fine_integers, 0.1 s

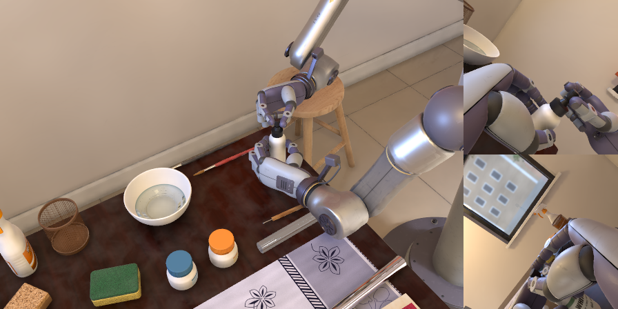R 591 171 160, -9 100 4, 100 9 2, 0, tips 17 37 137, 23 62 138, 5 34 92, -11 29 79. L 589 183 105, 8 -98 -20, -100 -7 -5, 30, tips 16 -28 136, 25 -75 137, 5 -74 137, -14 -72 133. Camera 531 990 901, 14 -69 -71, -99 -12 -7
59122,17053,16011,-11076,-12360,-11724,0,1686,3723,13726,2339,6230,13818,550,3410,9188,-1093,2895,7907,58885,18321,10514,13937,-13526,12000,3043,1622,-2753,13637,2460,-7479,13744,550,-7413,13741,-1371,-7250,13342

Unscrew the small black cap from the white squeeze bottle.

59145,17043,16022,-11074,-12364,-11734,9,1690,4439,13468,2238,5617,13614,550,3242,8639,-1093,2810,7580,58869,18325,10529,13934,-13527,12005,1553,1628,-5841,12544,2459,-6164,13431,550,-6081,13156,-1368,-6810,13228
